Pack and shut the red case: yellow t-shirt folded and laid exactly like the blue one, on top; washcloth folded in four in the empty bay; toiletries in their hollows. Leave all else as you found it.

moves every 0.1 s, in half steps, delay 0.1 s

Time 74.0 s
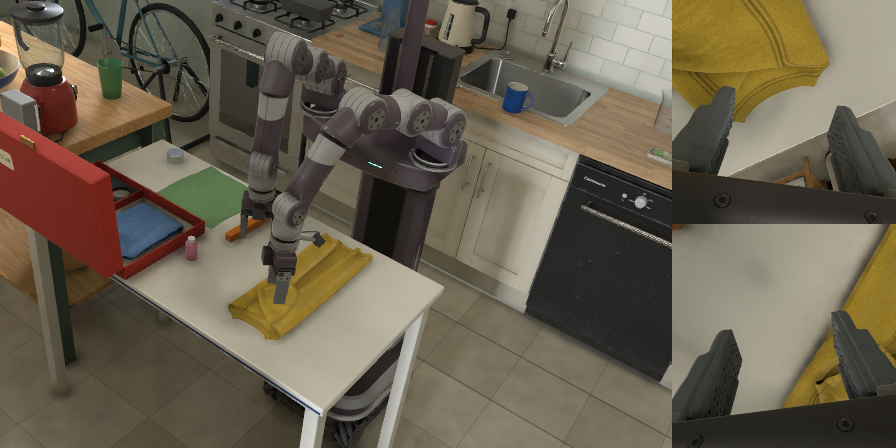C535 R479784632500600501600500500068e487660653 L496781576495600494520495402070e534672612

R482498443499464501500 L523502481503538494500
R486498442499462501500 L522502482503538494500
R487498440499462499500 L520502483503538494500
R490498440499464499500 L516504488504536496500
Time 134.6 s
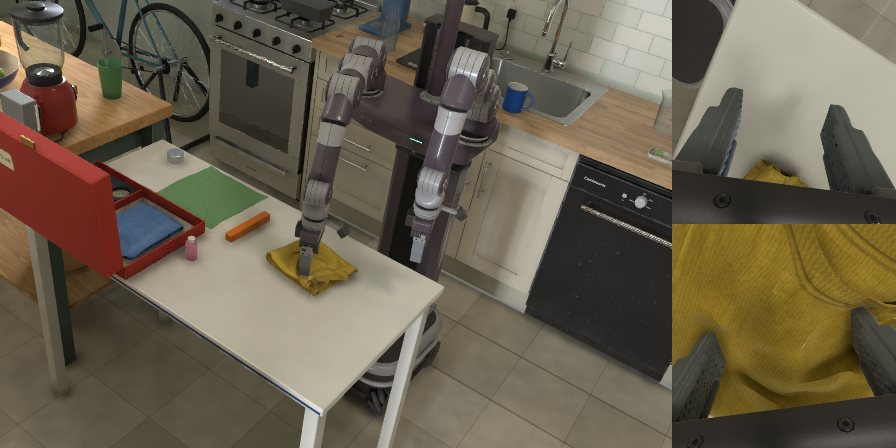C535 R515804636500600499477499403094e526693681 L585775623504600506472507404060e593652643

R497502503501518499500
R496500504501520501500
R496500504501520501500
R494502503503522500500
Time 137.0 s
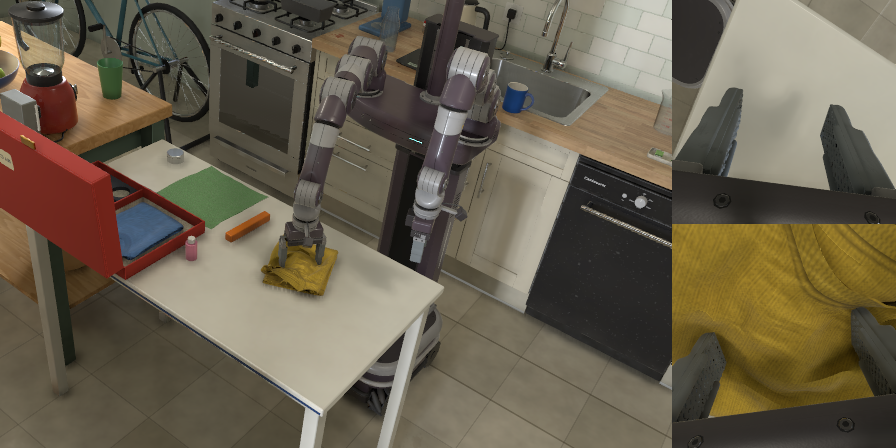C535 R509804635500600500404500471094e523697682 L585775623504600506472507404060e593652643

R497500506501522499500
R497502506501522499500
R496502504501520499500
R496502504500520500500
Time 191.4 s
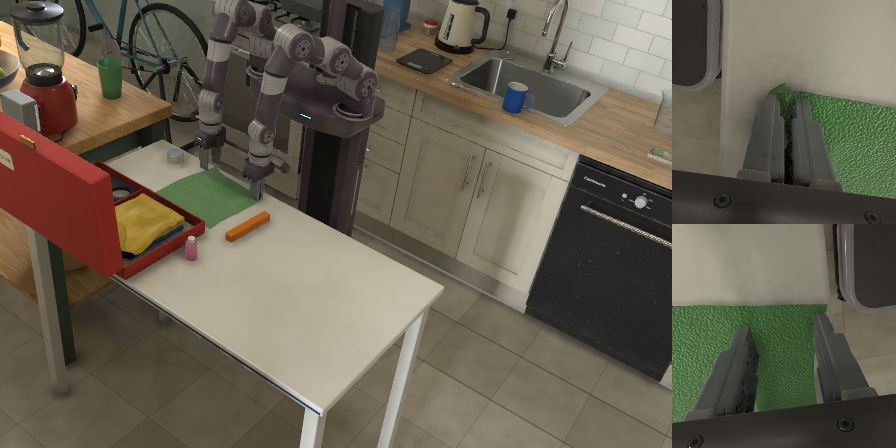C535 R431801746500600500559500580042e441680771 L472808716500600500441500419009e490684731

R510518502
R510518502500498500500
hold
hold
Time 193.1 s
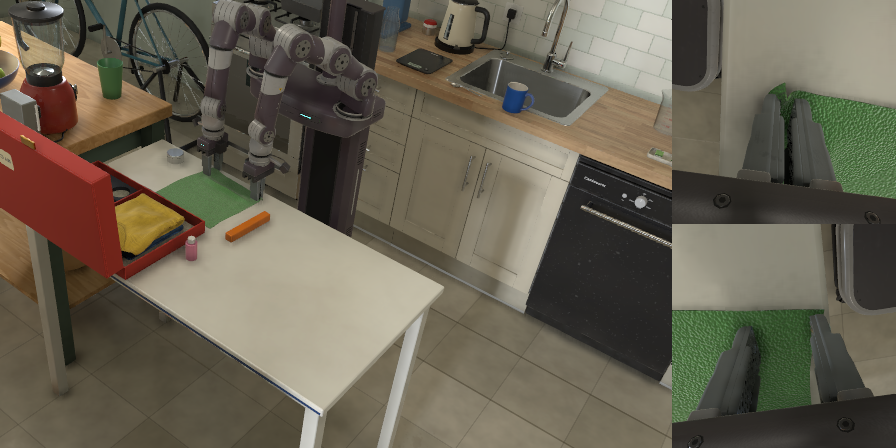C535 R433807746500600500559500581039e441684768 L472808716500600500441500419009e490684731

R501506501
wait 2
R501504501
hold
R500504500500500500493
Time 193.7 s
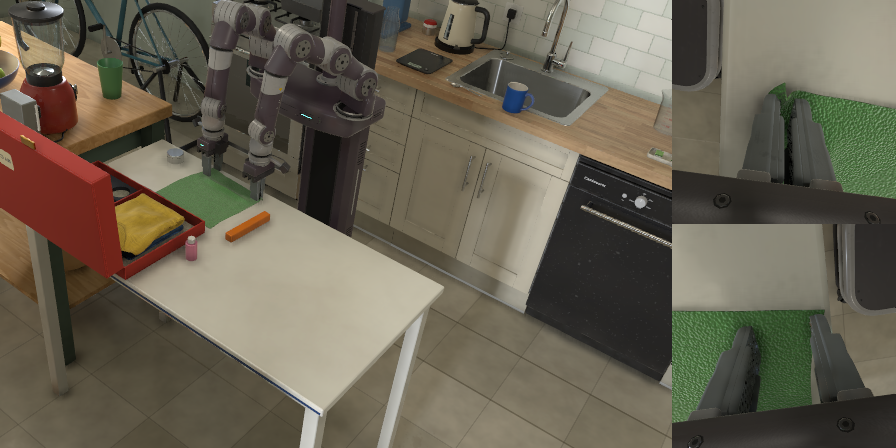C535 R433807746500600500559500581039e441684768 L472808716500600500441500419009e490684731

hold
R499504499500500500490
R499504499
R499504499501500499495
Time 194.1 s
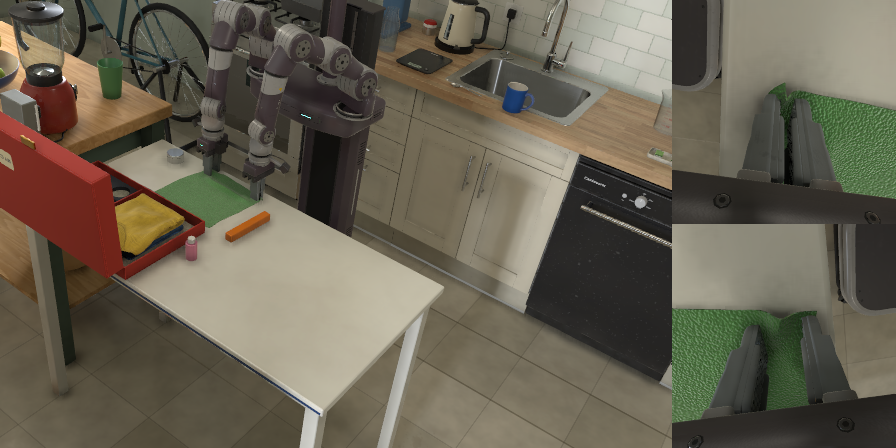C535 R432807746500600500559500581028e441684768 L472808716500600500441500419009e490684731

R499506499
R499504499500500500495
R499504499
R499506499500500500494
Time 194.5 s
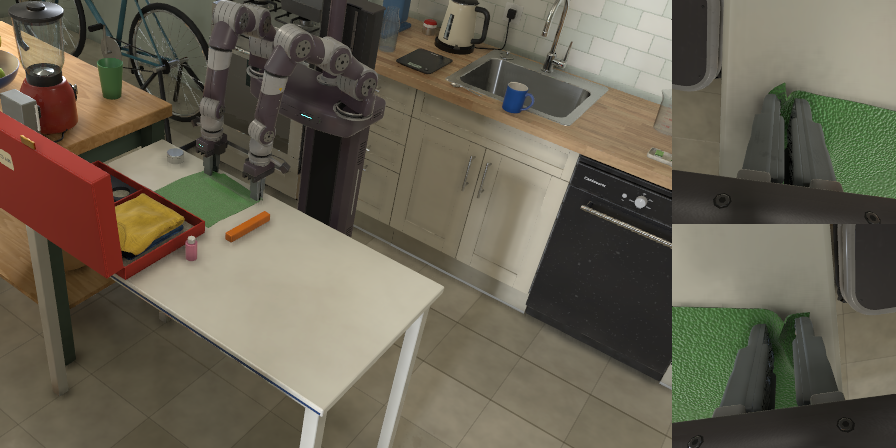C535 R432807745500600500559500581018e441685768 L472808716500600500441500419009e490684731

R499504499
R499504499500500500496
R497506497
R499504499500502500497
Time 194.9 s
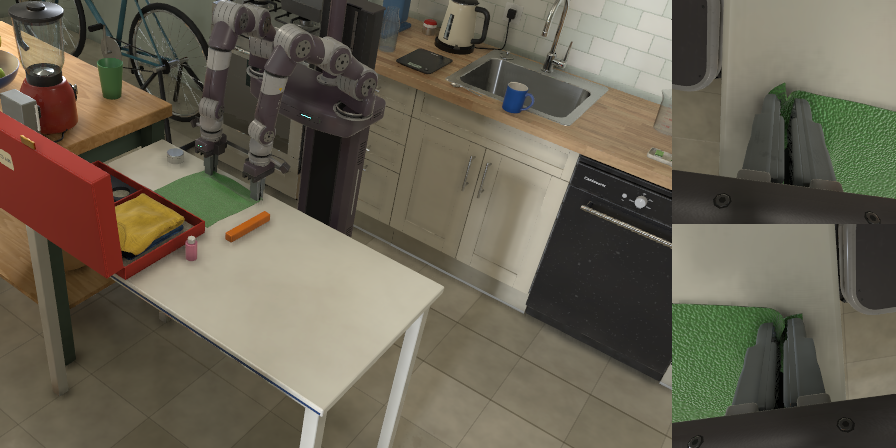C535 R432807744500600500559500581008e441685768 L472808716500600500441500419009e490684731

R499504499
R499504499500500500500
R497506497
hold
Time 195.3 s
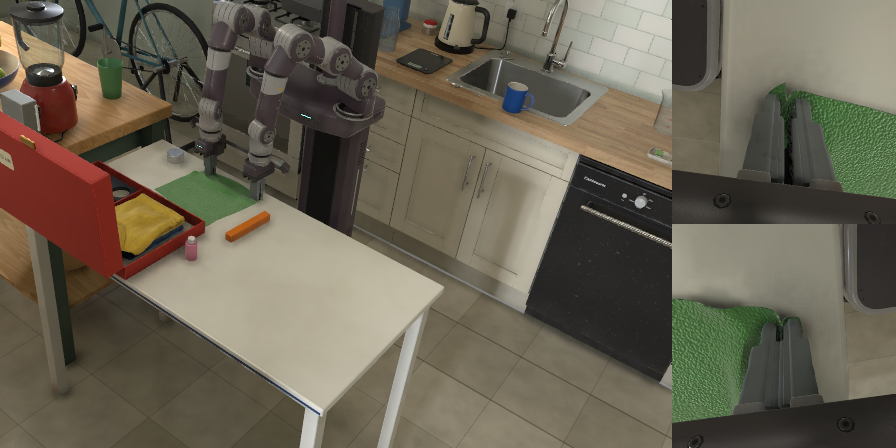C535 R431807744500600500559500581003e441685768 L472808716500600500441500419009e490684731

R500504500
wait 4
R503498509501500499500 L507498507501500499500
R507492516 L511492514503500497500
R511486523503502497500 L515488519504500496500
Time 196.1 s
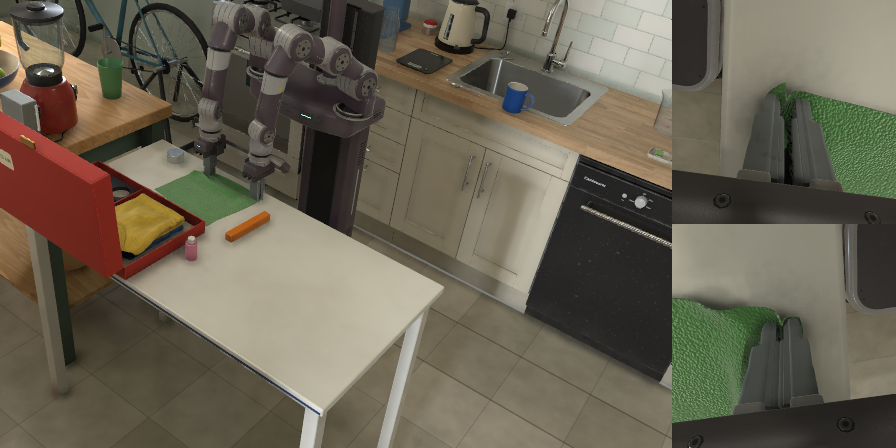C535 R431807744501600501559499581003e441685768 L473808717500600500441500419009e490683731

R514482526504502499500 L517484520504502496500
R516484529506500497500 L521488525506502494500
R516488532504500496500 L523492527506500494500
R514488526504500496500 L519488523
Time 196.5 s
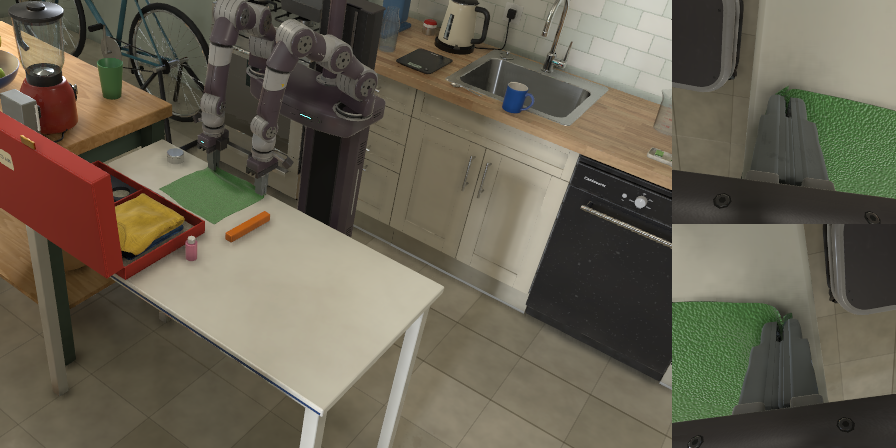C535 R434804749502600503559496580003e442681770 L476805721503600503441504420002e491681732

R508486517 L514486514501500499500
R498482504 L504482502501500499500
R490478493 L496476490
R485472481 L488472481
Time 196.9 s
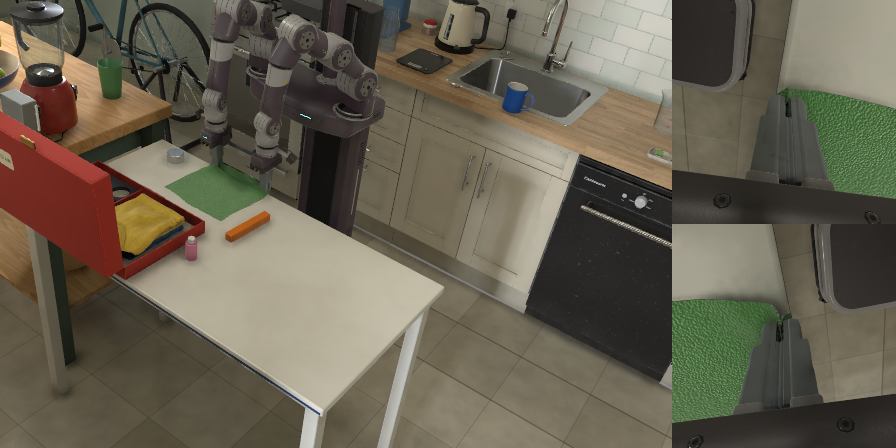C535 R436801752504600505559494580003e442679772 L478802723504600505441507420002e492678734

R481470477 L485470476
R479470475 L482470473
R481472477 L482470473
R479472475 L484470474
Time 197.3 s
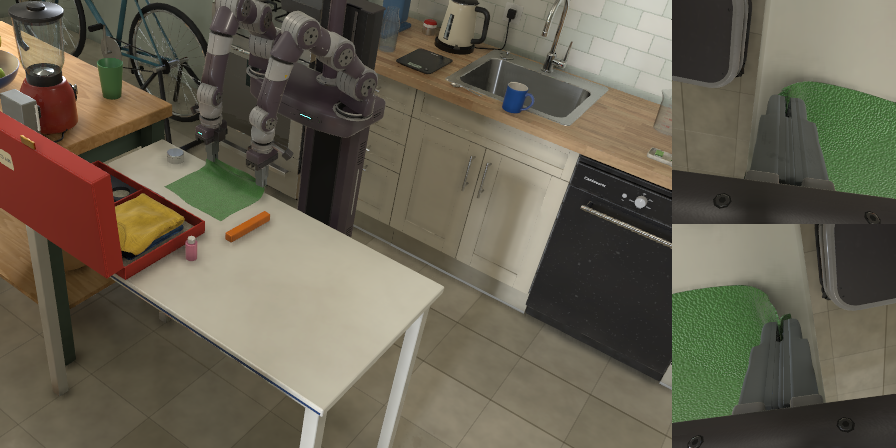C535 R432795747505600505559493580003e442676774 L475796719504600506441507420002e494675734

R479470475500500503500 L484470474497500500500
R479470475 L482472473
R481472474497500503500 L484472471496500501500
R479476475497500503500 L484476471
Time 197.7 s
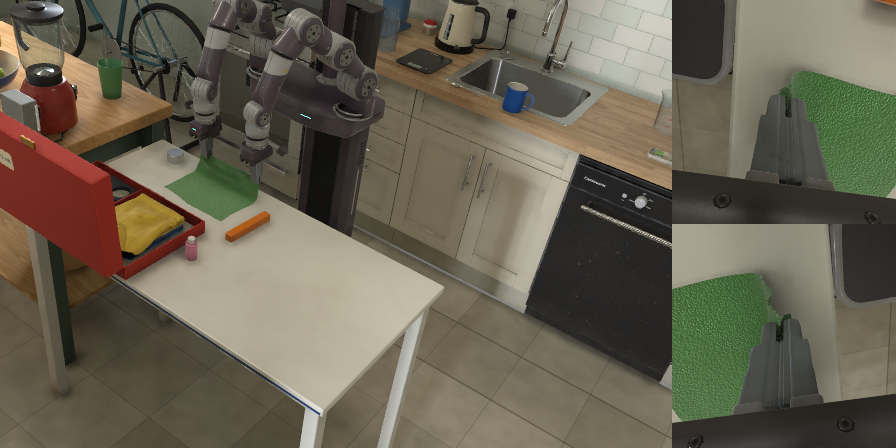C535 R428789742504600505559494580003e441674775 L470791713504600505441506419002e496673735

R478480474 L482478473
R479486475 L484486474499500501500
R481492477499500501500 L484492474
R481498477 L485498476
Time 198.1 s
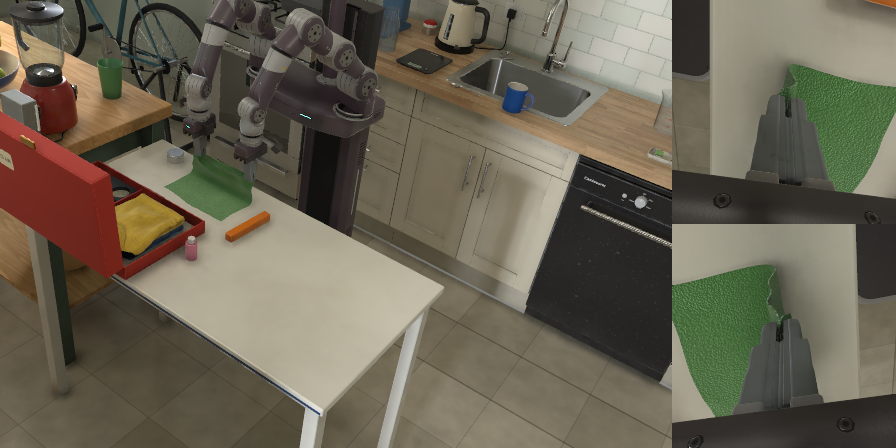C535 R424785736503600503559496580003e441675775 L466787708502600504441504419002e496673734

R482504478 L486504477
R482510478 L486508477
R483512480 L486512477
R485516481 L488516478
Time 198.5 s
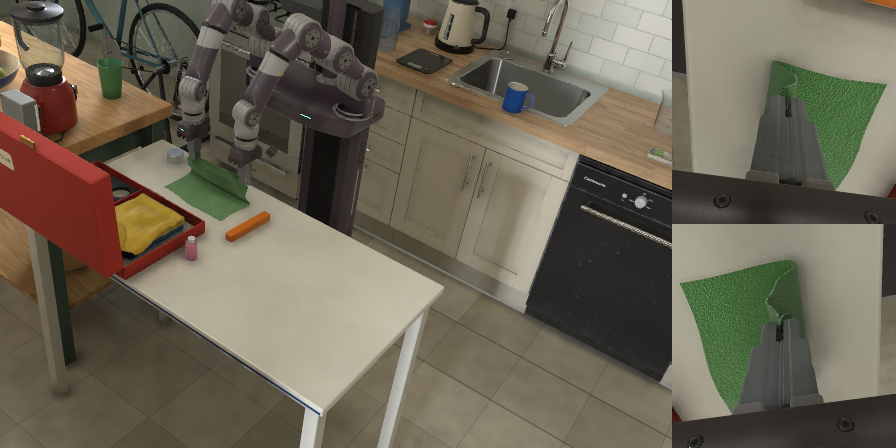C535 R420786731503600503559496580003e439678773 L463787703502600504441504419002e495676731

R483518483 L489520480
R485520484 L489520480
R486520486 L489518483
R492512491 L496512490
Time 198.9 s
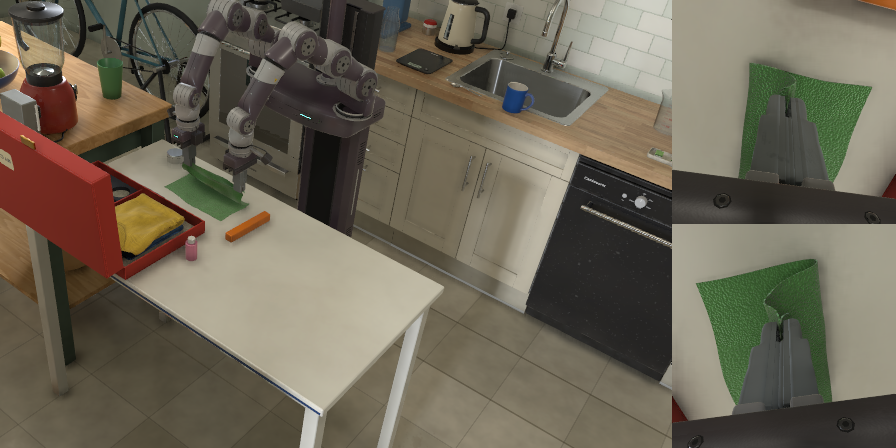C535 R417790727503600503559496580003e437683770 L460791698502600504441504419002e492681728

hold
hold
hold
R494504500 L497504497
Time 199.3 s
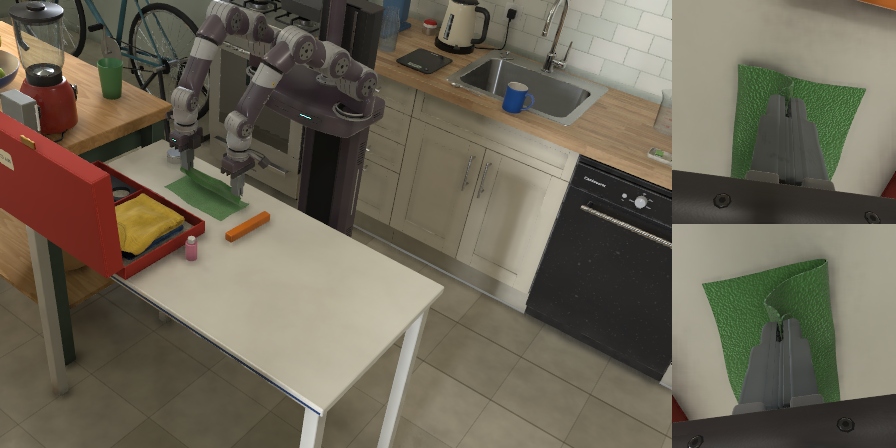C535 R416792726503600503559496580003e436685769 L459793697502600504441504419002e492683727

R492510500501500501500 L492512494499502499500
R490516498 L487516493
R492516497501498501500 L489516494
R492518497 L489516491499500499500
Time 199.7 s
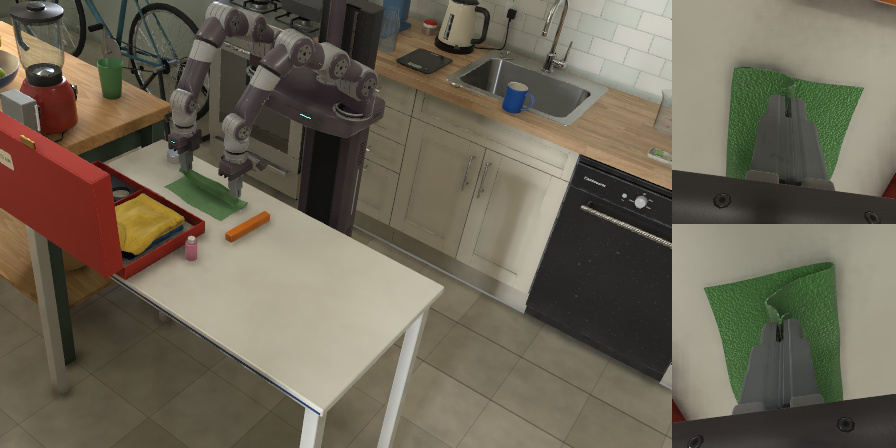C535 R415794725503600503559496580003e435687768 L457796696502600504441504420002e490686727

R492518497501500501500 L489520491
R492520497 L489520491
R492520497501500499500 L489520491501500499500
R493520498 L492520491
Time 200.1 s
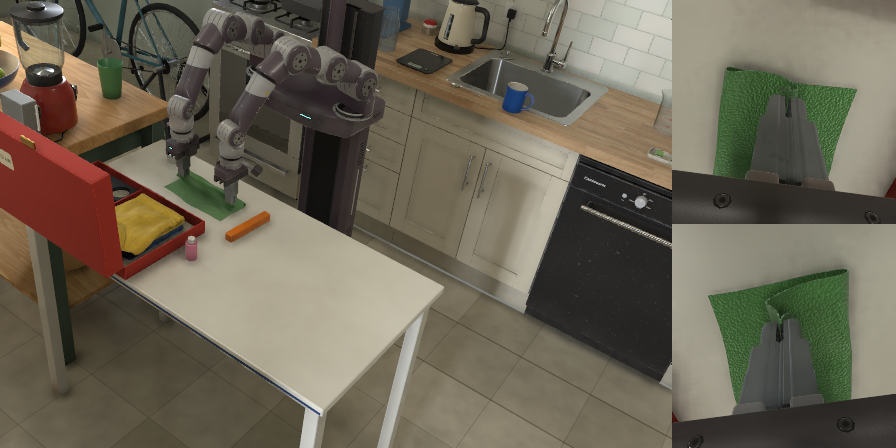C535 R413798724502600504559495581003e434692766 L454800694503600503441505420002e488691725

R494520497 L492518491
R494518497501500501500 L494516494
R496514498 L496516496501500499500
R497508500 L497510497
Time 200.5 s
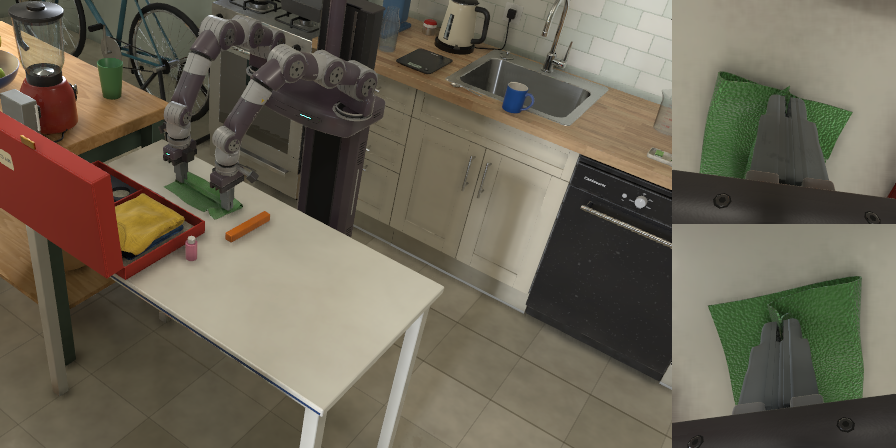C535 R412803723503600505559494581003e432696764 L452804693504600504441506420002e486697724

R499502501500500500500
hold
hold
R496500493493500504519 L496500490493500504520
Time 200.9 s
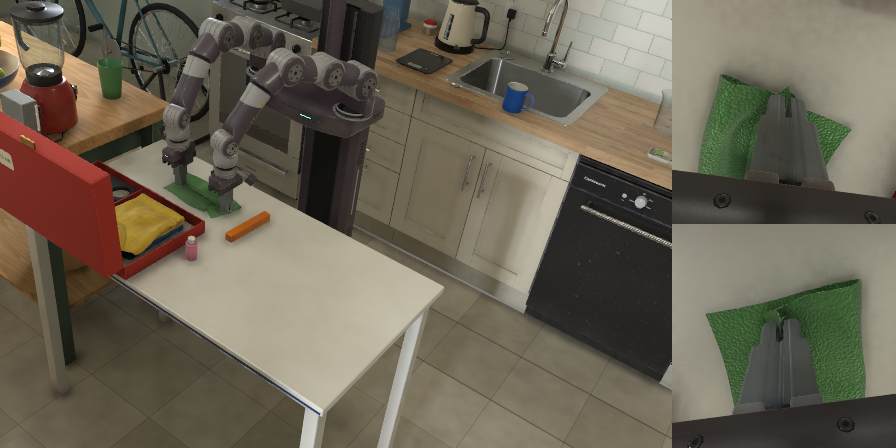C535 R411804723503600506559494581003e432698764 L452805692504600505441507420002e486699723

R489500483488500508500 L489502480487500510500
R486500480488500508500 L485502478487498510500
R485500478490500507500 L483500480490500507500
R484500477491500505500 L483498480491500505500
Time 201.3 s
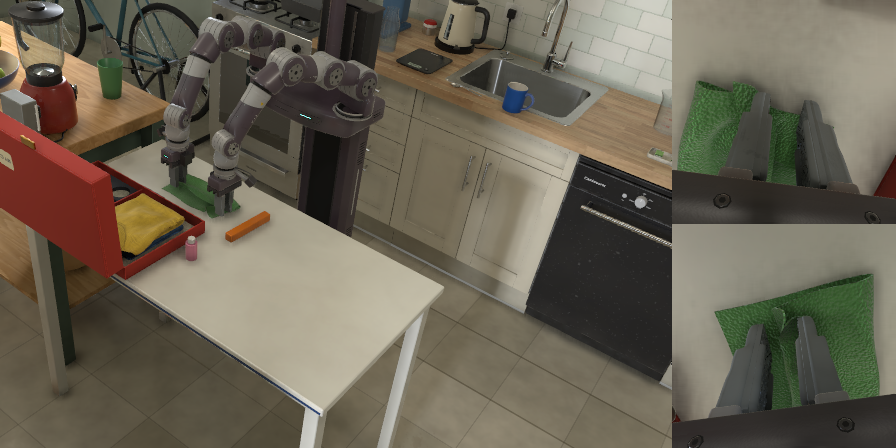C535 R409805720499600499559501581022e432698764 L450806689499600499441499419022e486698723

R481500474491500505500 L484498477491500505500
R478498471491500505500 L484498474490500507500
R477498470490500507500 L481498471490500507500
R479496473491500508500 L482496476491500505500
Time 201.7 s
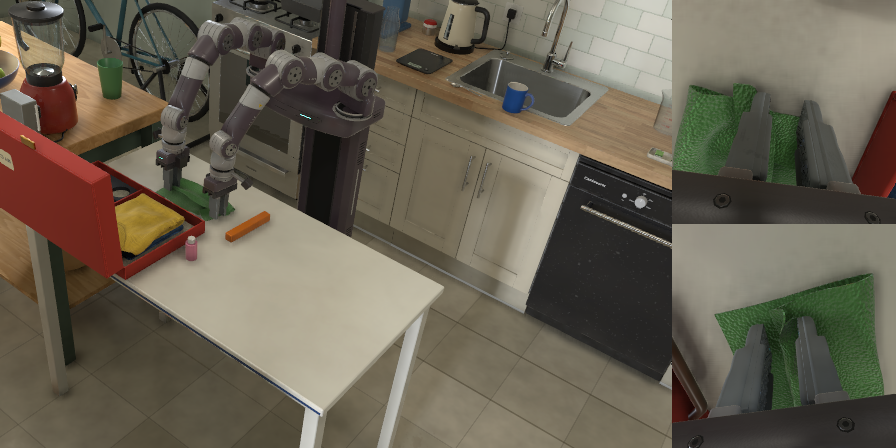C535 R405805714496600494559508580022e431700763 L446806684495600493441491420022e486700722

R486496480494502506503 L486494483494500506500
R496492490496504501500 L495492491496496504500
R500488497497506500503 L502490496499494501505
R503484503499512499500 L507486499501490501500
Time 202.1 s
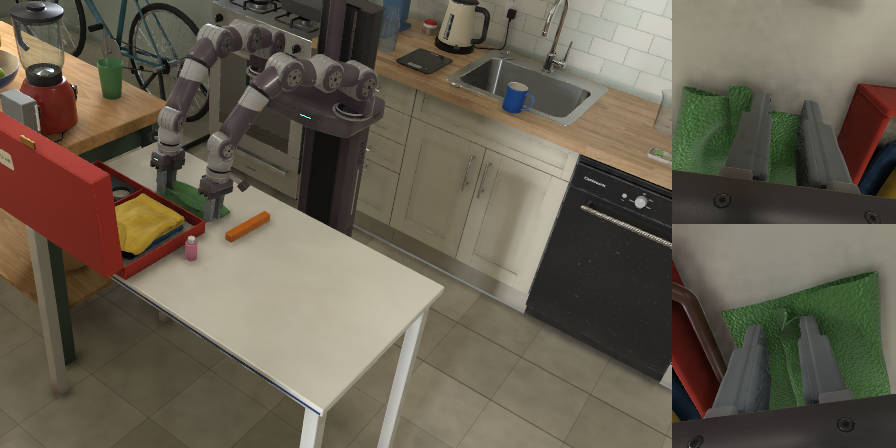C535 R402804709492599489560513579025e431702763 L443806679492599488442486420022e485701722

R504480504499516499507 L510480499501484501505
R506476506499520499500 L514476498503478503500
R508472509500524497508 L517474498503476503507
R511468512499528496500 L518470499503472503500
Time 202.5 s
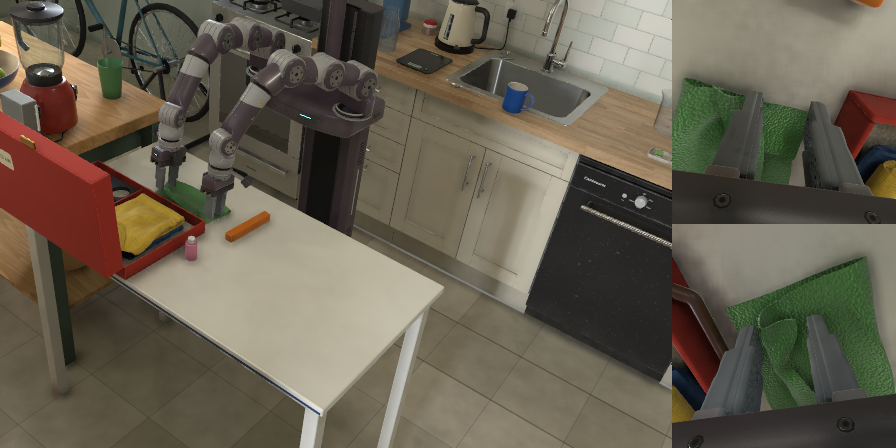C535 R402801710492599489568514572035e431698764 L444802679492599488452486414032e487698722

R514466514499532496509 L523468501504468502507
R514464517500534494500 L524466502504466502500
R517464520502534496509 L525466503504466502507
R519462520502534496500 L528466503506466503500
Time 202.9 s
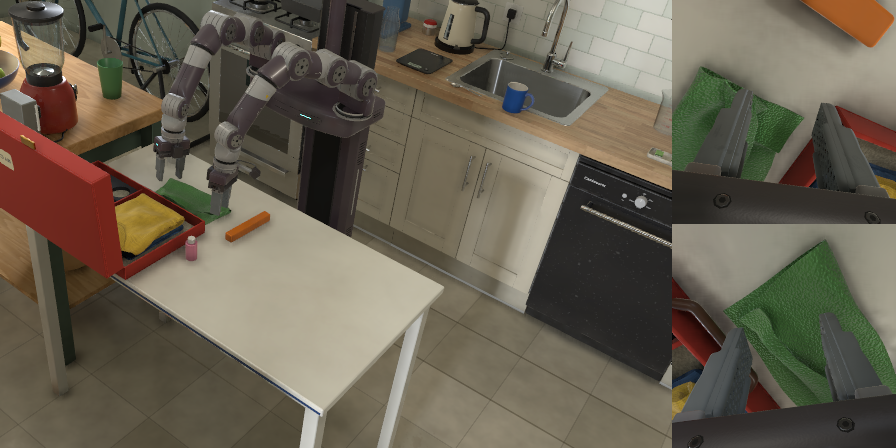C535 R405794712493599490583512554052e433692766 L449796678493599489473488405046e490692722

R522462523500534494509 L528464503507466502507
R522462526500534494500 L528464506506466500500
R521466525502532496500 L527468508506468500500
R512478516503520497500 L517480506503480500500
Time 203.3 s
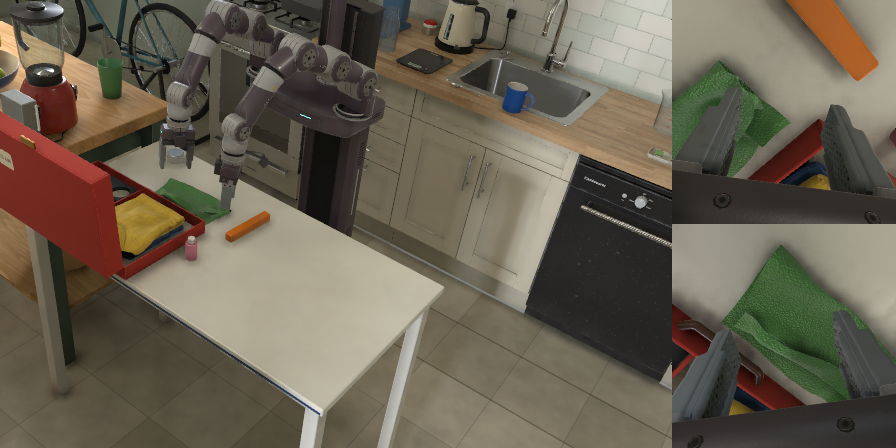C535 R409786717494599492594508532070e436684770 L454788679494599491498491400060e494686723

R507492507
hold
hold
R500502503500488500500 L498502510499512499500
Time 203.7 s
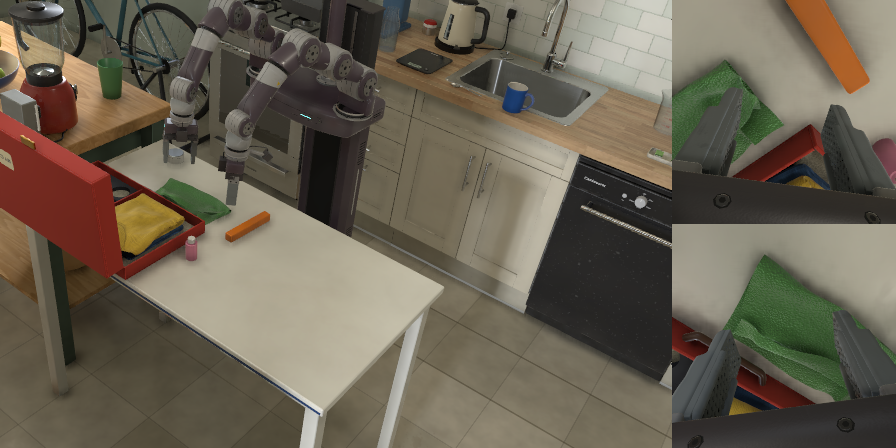C535 R411784719495600494597507523070e437681771 L456786679495600492507493401060e495684724

R501508504500478500500 L495506521499522499503
R501512507500472503500 L491508528499528499500
R503512509500468503500 L489510529499532499504
R503512509501466501500 L489512532500534497500
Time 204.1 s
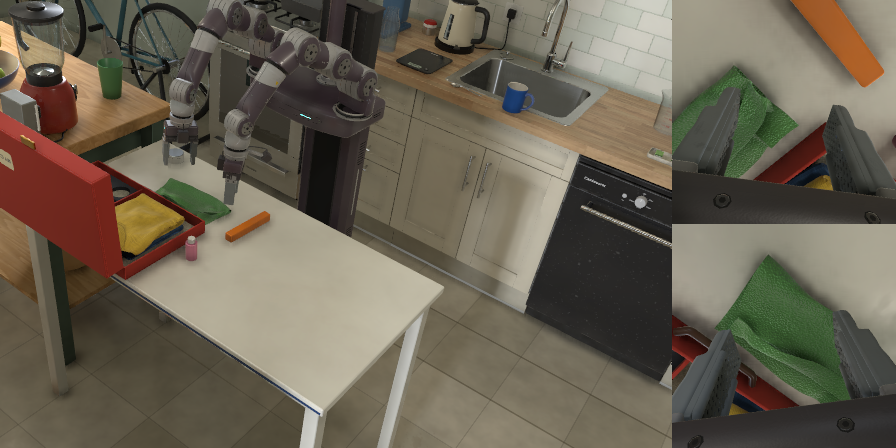C535 R411785719495600493593507536070e437682771 L455788682495600492494492401063e494683725

R503514509501466501500 L489512532499534496500
R503514506501464501500 L489512532497536497500
R503514506500464503500 L491510534499536499504
R503512509501466504500 L489510532499534499500
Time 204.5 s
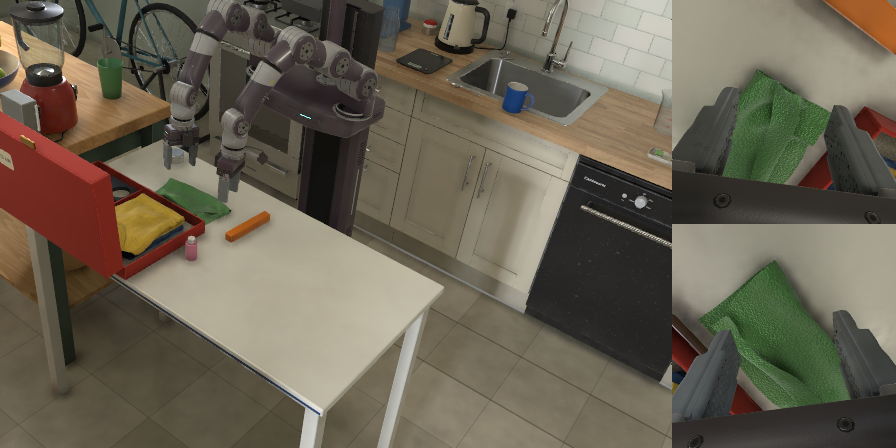C535 R411789721496600493581508559070e436683770 L453791689495600492468491406065e492684728

R503512509503468503500 L491510531499532499500
R503512506501470501500 L492510527500530497500
R501510504500474503500 L492508524499526499500
R501504504499484501500 L495504515499514499500
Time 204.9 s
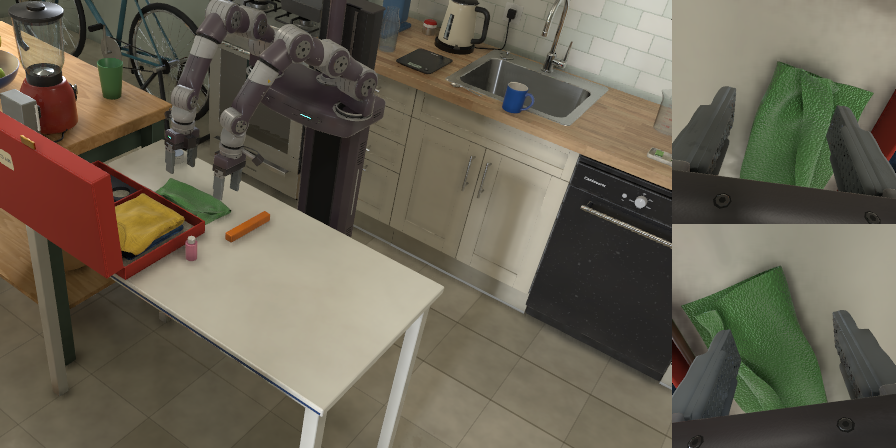C535 R411792722495600493564508576070e436685770 L451793695495600493446492416069e489684730

hold
R501498501500500500500
hold
R501500501500502500489 L500500500500500500489
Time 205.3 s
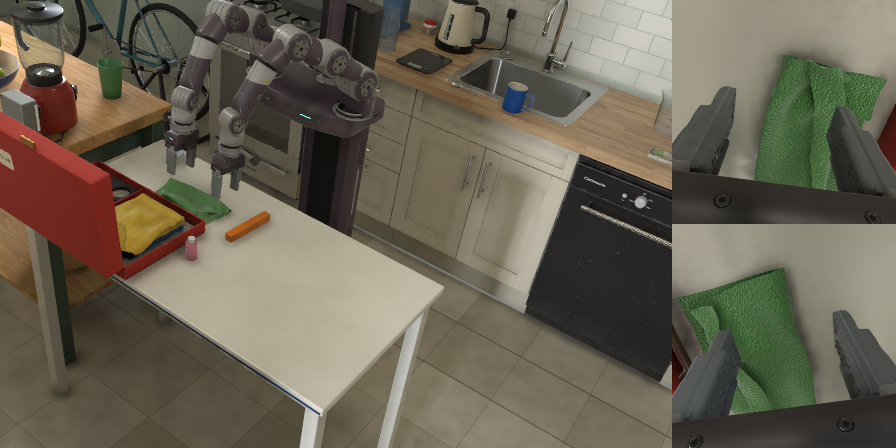C535 R411793722495600492558509581070e435685770 L450794697495600493441491420069e489684731

R497512500503502497500 L499514501501500499500
R494528500506500497477 L494528503506500497486
R493540498507500496500 L491538503507500496500
R492542497507500496489 L491542503507500496488
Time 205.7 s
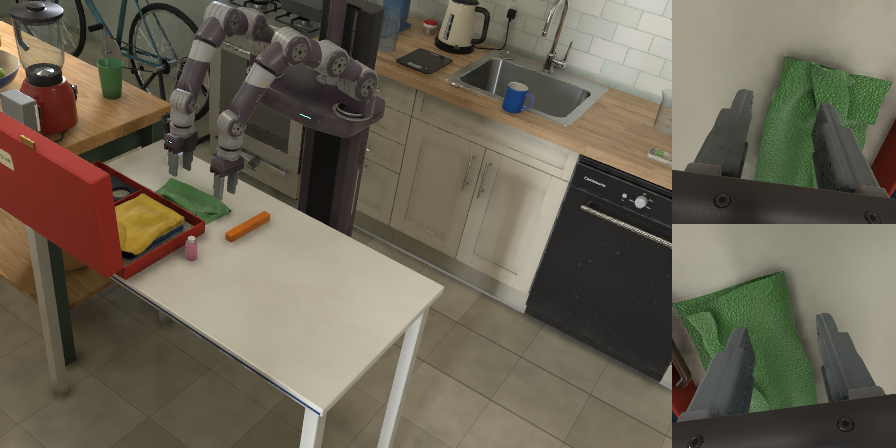C535 R411796722496600495559506581046e434688768 L449797697496600495441494420044e487687730

R493540498507502496500 L493540504506500497500
R494534500506502497500 L493532504506500497500
R496520501 L497518503
hold
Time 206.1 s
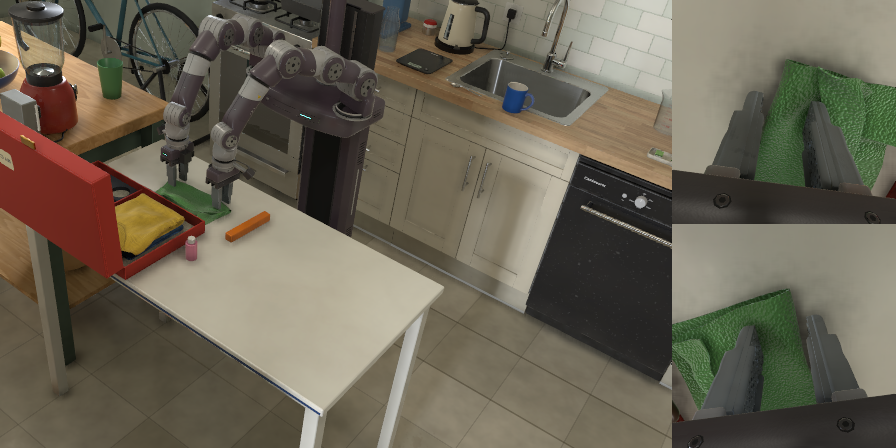C535 R409805721500600500560500580035e432697765 L447806697500600500441500419032e484696727

R501498501500500500500
hold
hold
R501498501500500500495 L501498501500500500495
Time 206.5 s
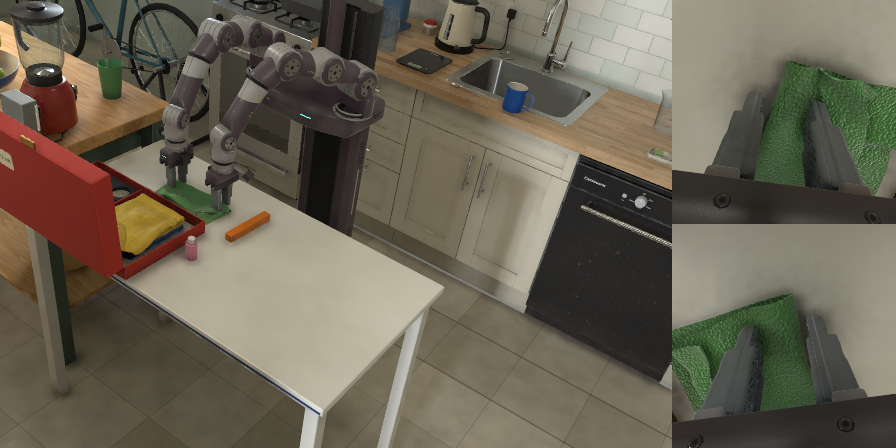C535 R409805721500600501560500580035e431698764 L447806697500600500441500419032e484696727

hold
hold
hold
R501498501500500500495 L501498501500500500496
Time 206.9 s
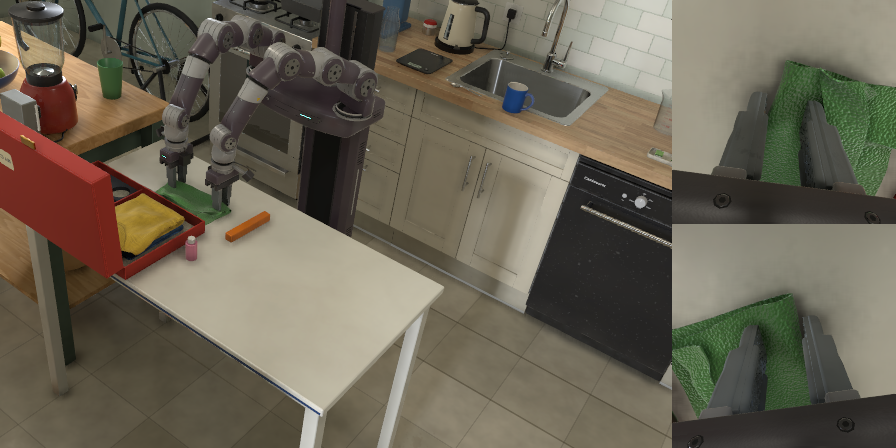C535 R409805721500600501560499580030e431698764 L447806697500600500441500419027e484696727

hold
R503498503 L503498503
hold
hold
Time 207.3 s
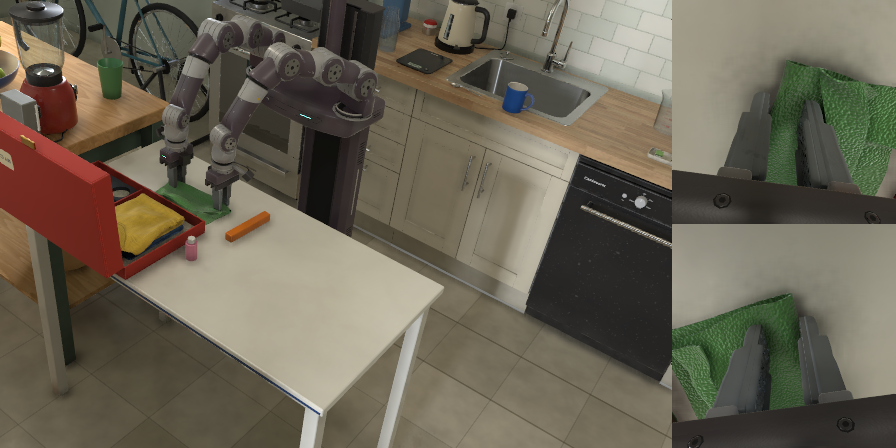C535 R409805721500600501560499580025e431698764 L447806698500600501441500419023e484696727

hold
R501498501500500500495 L501500501500500500493
hold
hold
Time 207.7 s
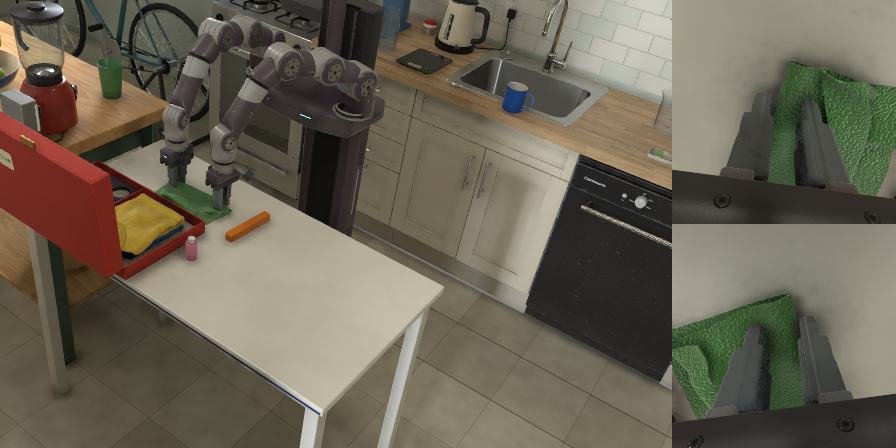C535 R409805721500600501560499580020e431698764 L447806698500600501441500419016e484696727

hold
R501498504500500500493 L501498501499500501497
L503498503
hold
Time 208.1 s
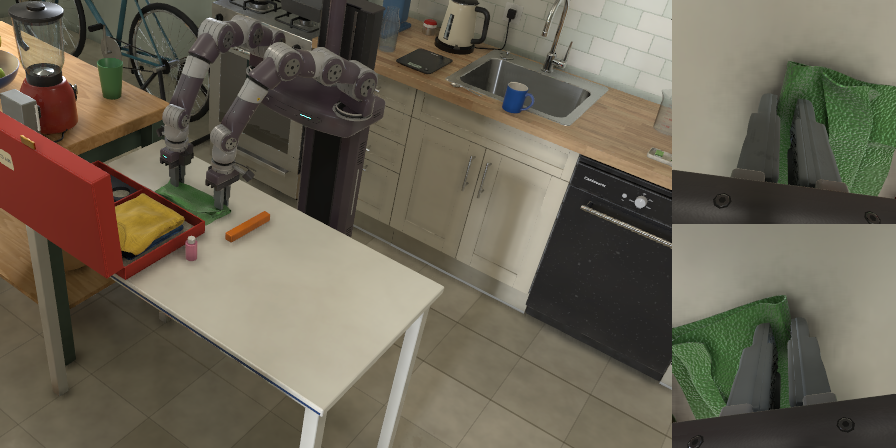C535 R409805722500600501560499580013e431698764 L447807698499600500441500419013e484696727

hold
R501498501499500501497 L501498501500500500496
R501498501499500501497
R503498503
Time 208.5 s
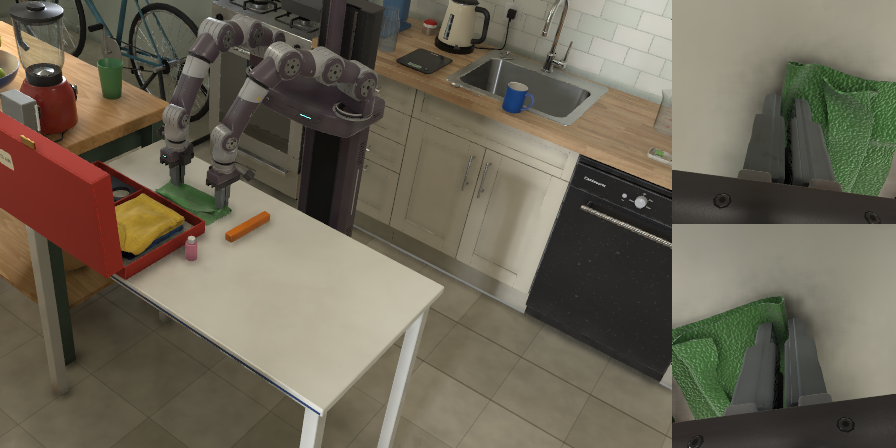C535 R409805722500600500560500580009e431698765 L448806698499600500441500419008e484696727

hold
L501498504
R501498501500500500497 L501498504500500500497
hold
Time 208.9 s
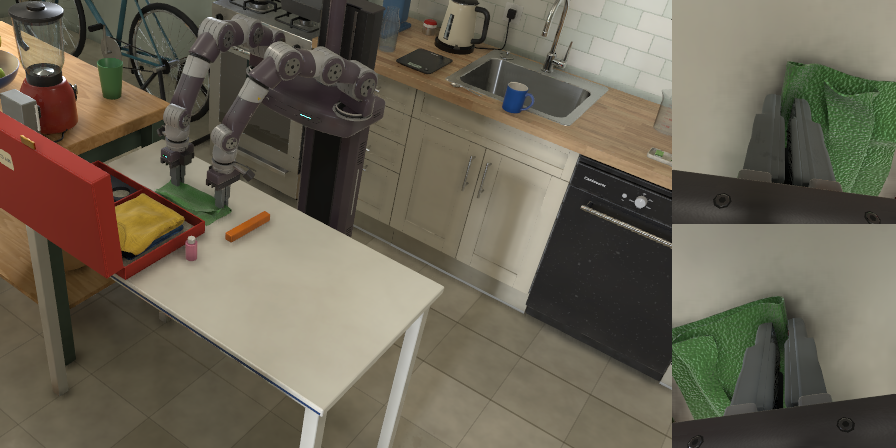C535 R409805722500600500560500580009e432697765 L448806698499600500441500419008e484696727

R503498503500500500495
hold
L503498503
hold
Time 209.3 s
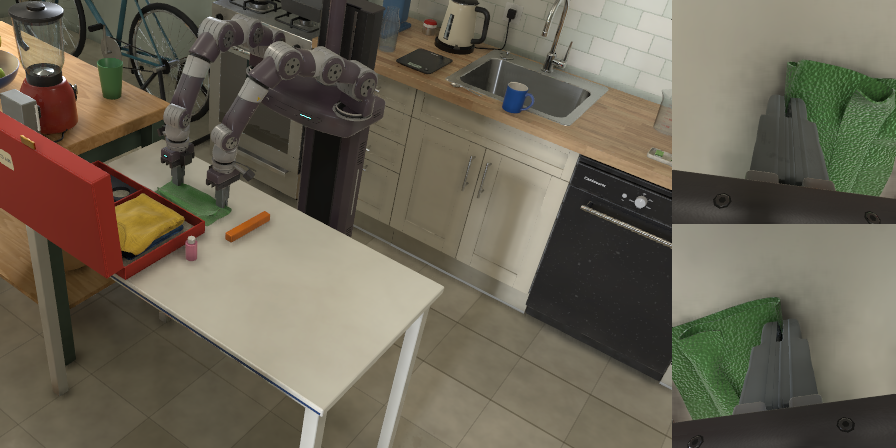C535 R409805722500600500560500580002e432697765 L448806698499600500441500419003e484696727

hold
hold
hold
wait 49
R501484501 L501484499
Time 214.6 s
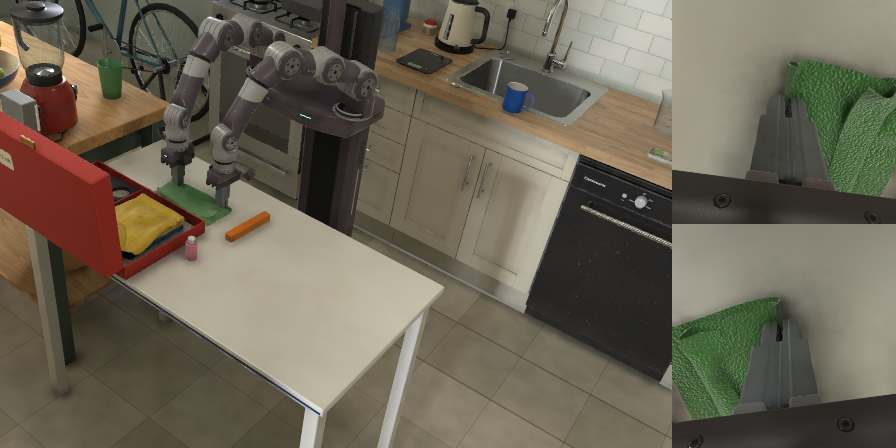C535 R409805722500600500560500580002e432697765 L448806698499600500441500419003e484696728

R500472500499498499500 L501472499
R500464500 L500464497500500497500
R500462500 L499462499
R499460496 L496458496
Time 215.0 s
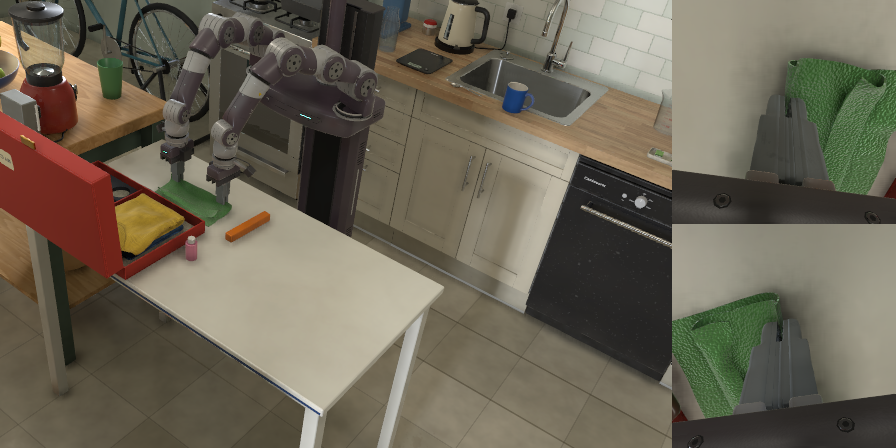C535 R409801722500600500559500581002e432694766 L448802698500600500441500419003e485693728

R497458494 L496458493
R496456493 L495458491
R495456491 L492456488
R493456490 L490454487
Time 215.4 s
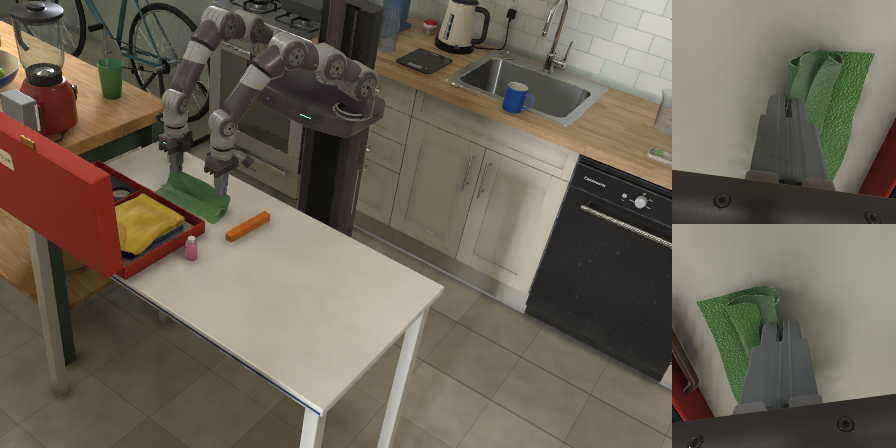C535 R408792721500600500559500581002e433689768 L446793696501600500441501419003e486689729

R492454491 L492454488
R493454493 L495454491
R497454494 L497454494
R500456497499500501500 L500456497499500501500
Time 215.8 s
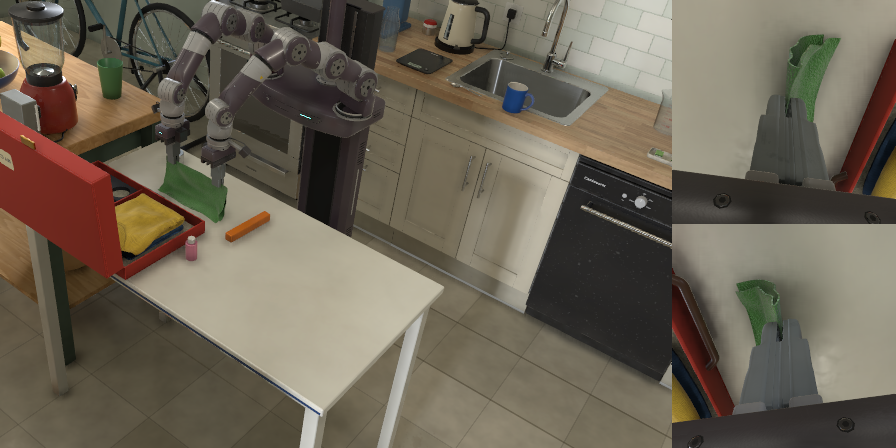C535 R407783719500600500559500581002e433686769 L444784694501600500441501419003e488685730

R500456500497500503500 L499456499497500503500
R500458500497500503500 L500458500497500503500
R500460500497500503500 L500460500497500503500
R500464500497500503500 L499464499494500503500
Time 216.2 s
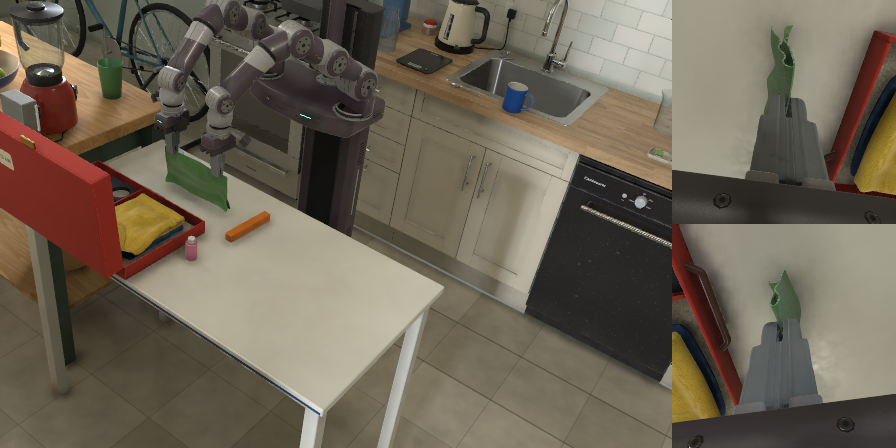C535 R406774718499600498559502581002e435681772 L444775693499600499441498420003e490680732

R500468500497500503500 L499468499
R500480500 L500480500
R501492501499500501500 L501492501499500501500
hold
